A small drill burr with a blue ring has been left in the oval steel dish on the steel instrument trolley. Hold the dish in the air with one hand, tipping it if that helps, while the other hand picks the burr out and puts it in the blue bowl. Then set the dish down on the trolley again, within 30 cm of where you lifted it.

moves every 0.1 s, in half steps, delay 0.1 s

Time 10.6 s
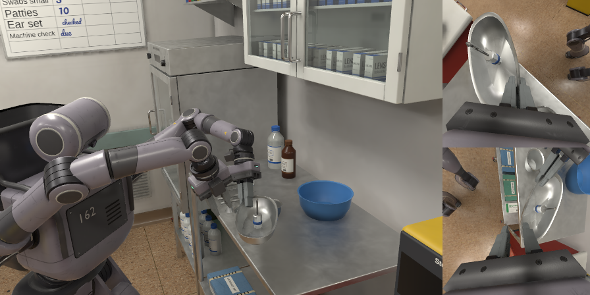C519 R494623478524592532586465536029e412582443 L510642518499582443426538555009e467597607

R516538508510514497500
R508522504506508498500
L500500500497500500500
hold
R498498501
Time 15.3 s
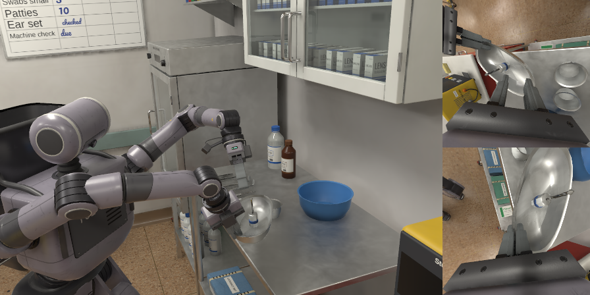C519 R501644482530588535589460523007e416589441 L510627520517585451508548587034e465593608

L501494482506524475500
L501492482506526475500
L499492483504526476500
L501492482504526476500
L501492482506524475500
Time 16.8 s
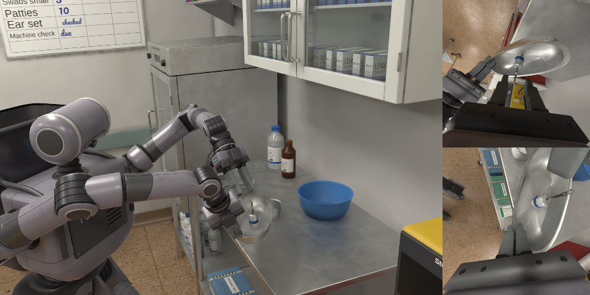C519 R501644482530588535589460522007e416589441 L510624506537575445583501556034e467592603

hold
L509516488
L516534475
L518538471
L516532475
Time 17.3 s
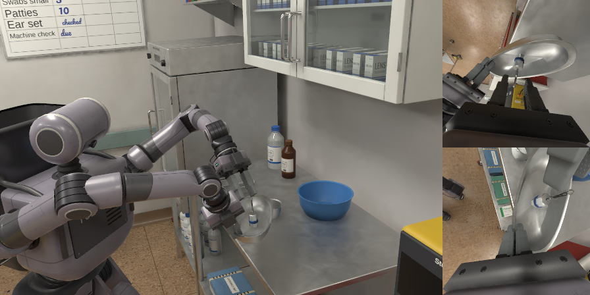C519 R501644482530588535589460523007e416589441 L512628503537575445583500555034e468592601

L512524480
L509520485
L505510491
hold
hold
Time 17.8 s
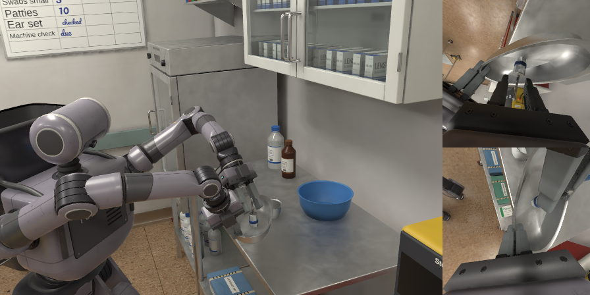C519 R501644482530588535589460523007e416589441 L515634498537575445583500555034e471592596

L498500501500500500493
hold
hold
hold
L500500500499500498493
hold
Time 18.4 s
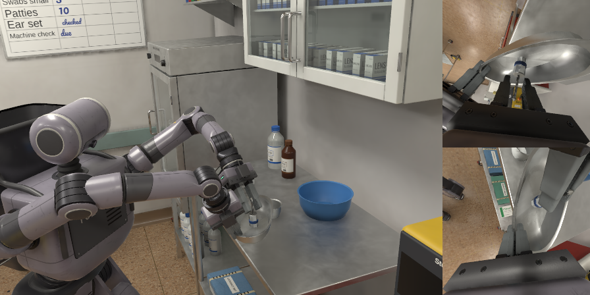C519 R501644482530588535589460522007e416589441 L515634498537575445583500555027e471592596

L500500500500500500493
hold
L500500500500500500495
hold
L500500500500500500497
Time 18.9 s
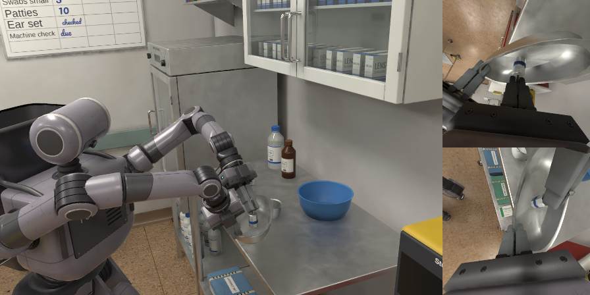C519 R501644482530588535589460523007e416589441 L515634498537574444583500555006e471592596

hold
hold
hold
L500472500500496500500
L505446503500492500504e493484495
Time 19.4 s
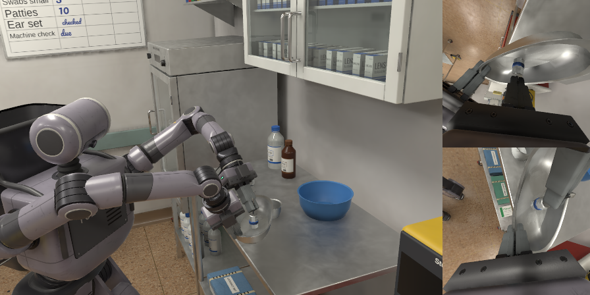C519 R501644482530588535589460522007e416589441 L515634498537574445583500556003e471592596

L518432516500484500500e490482497
L539436533498476501500
L561460551498472501500
L576486565498472501500
L581500571498472501500
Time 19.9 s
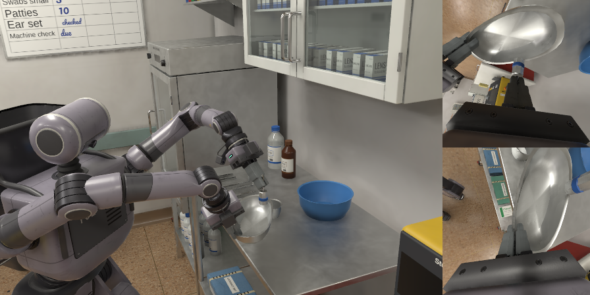C519 R501643482531588536589460522007e416589441 L525620507547574452571501571004e468588597

L581502571500470500500e503512510
L580506569500470500500
L578514571500470500500
L578520571500470500500
L577522569498472501500
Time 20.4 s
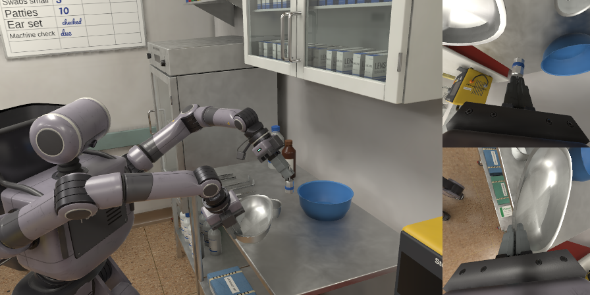C519 R501644482531588535589460522007e416589441 L547622527558574466548502587004e469591599

L576524567498472501500
L575526566500472500500e516518485
L569524562500472500500e518522484
L564522559500474500500
L555518551499478498500
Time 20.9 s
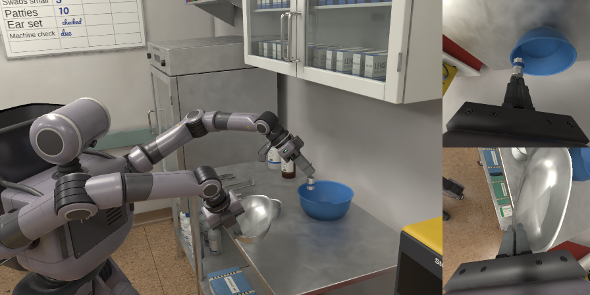C519 R501643482531588535589460522007e416589441 L567629545563575482524504597004e473596596

L549516543499482498500
L541512536500484500500
L533510530500488500500
L518506516500494500500
L505502506
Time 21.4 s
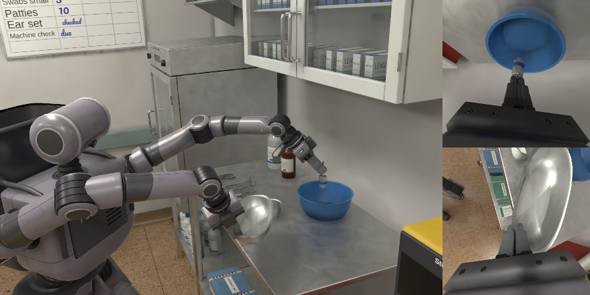C519 R501644482531588535589460522007e416589441 L579632556566575491509504599004e477599589

hold
hold
L500524500
L500550500
L500562500
L498560501
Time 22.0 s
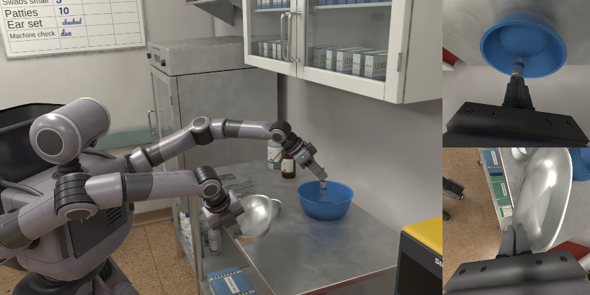C519 R501644482530588535589460522007e416589441 L579639556566575491509504600004e477601590

L498554501
L499546498
L497538500
L498530501
L500522500
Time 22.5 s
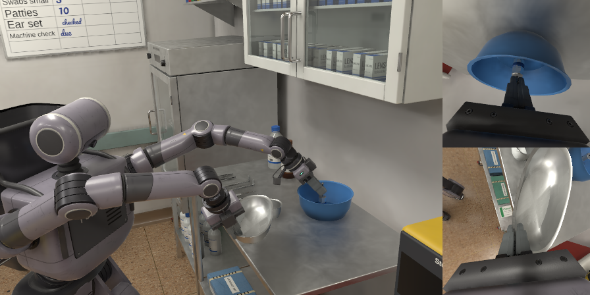C519 R501644482531588536589460522007e416589441 L579652556566575491509504600004e478605592

L500516500500498500530
L500508500
hold
hold
hold
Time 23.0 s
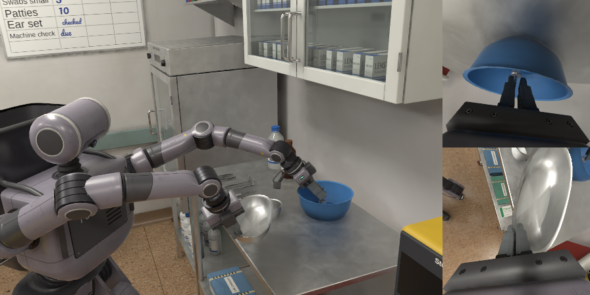C519 R501644482531588535589460522007e416589441 L579655556566575492508504600027e478606592

hold
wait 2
L500466500
L500434500498500501500
L496420498493496511500
L490426497486490518500
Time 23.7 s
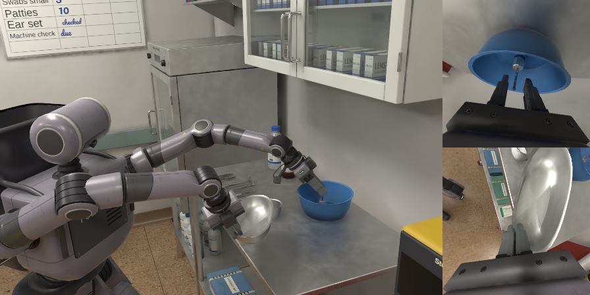C519 R501644482531588535589460522007e416589441 L579648556566575491508505600034e478603591

L474436490483486524500
L458446485483486524495
L441462480481486525500
L431476478481484525500
L427486478481484525500
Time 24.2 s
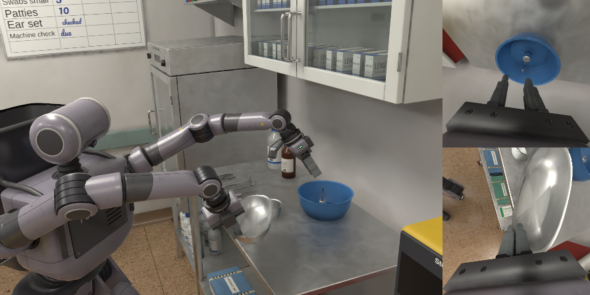C519 R501644482531588536589460522007e416589441 L570632553550585485494520598034e476597587

L426490477483486526500
L425492475481486528500
L425492475480484526500
L425492475481484525500
L426492474481486525500
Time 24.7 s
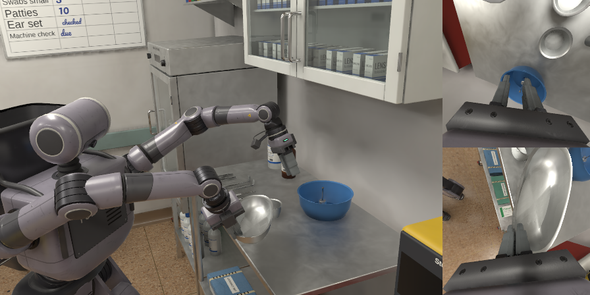C519 R501644482530588536589460522007e416589441 L549629546532591475473534590029e471592596

L426492474481486528500
L426490474481486528500
L426490474481486525500e486508531
L425492473481484525500e488512533
L427496471481484528500
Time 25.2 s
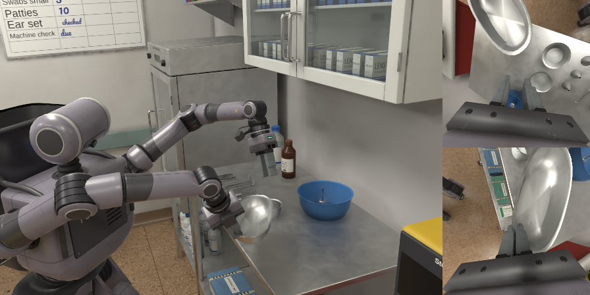C519 R501644482530588536589460522007e416589441 L529626539515591462453540578029e467592604

L428498470481486525500
L437508468483488524500
L448518470485488522500
L468526472485488520500
L485530478487490516500
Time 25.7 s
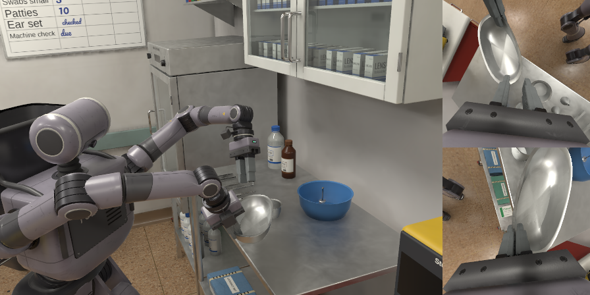C519 R501644482531588536589460522007e416589441 L511628530501586448434539564029e464595611

L496520488
hold
hold
L500500500
L500504497
L500520487500498500500
